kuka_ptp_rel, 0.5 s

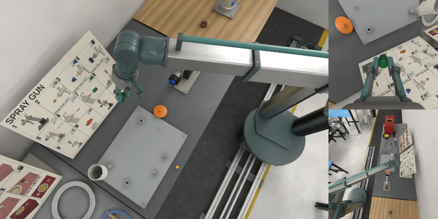R joints 65 94 203 203 13 -81 44, 488 -806 182, 29 -11 -95, 90 -32 31, 23. Torso joints 655. Base. Camera 653 -533 856, -27 -16 -95, -51 86 0

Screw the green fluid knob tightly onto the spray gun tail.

PTP_REL {A1 12.54, A2 0.67, A3 -16.8, A4 -16.9, A5 24.36, A6 -16.23, A7 -27.63}
GRIP(0.0)
